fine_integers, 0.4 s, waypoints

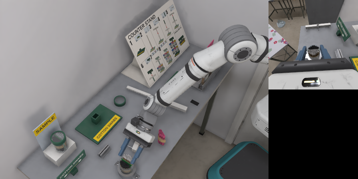R 341 701 855, -22 77 -60, 96 28 0, 48. Camera -90 989 1827, 53 -40 -75, -61 -79 -1
34077,70078,85515,-13884,-18425,-6967,4780

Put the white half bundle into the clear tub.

34104,70124,84320,-13885,-18422,-6983,6280
